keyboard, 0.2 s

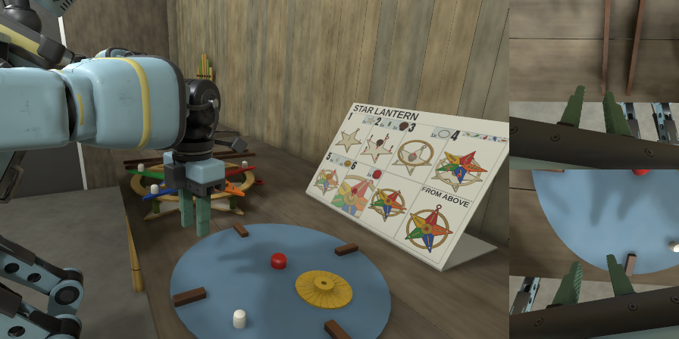R -97 253 480, 0 100 0, 71 0 -71, 36. L -424 181 1169, -1 100 0, 25 0 -97, 28. Base. Camera 338, 1 30 95, 100 -3 0

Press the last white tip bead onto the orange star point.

R> d29 f11 s44 e2
